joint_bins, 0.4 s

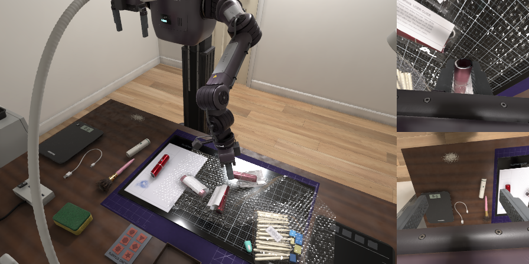R joints 161 -5 -136 92 -27 69 -161, 443 40 417, 0 0 -100, 0 100 0, 110. L joints 91 42 -126 47 -66 9 -139, 576 520 58, 1 26 -97, -86 -49 -14, 25. Torso joints 698. Camera 1142 709 716, -68 -38 -63, -50 87 1

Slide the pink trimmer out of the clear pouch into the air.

128 128 128 128 128 128 128 255 135 152 140 139 135 141 124 0 128
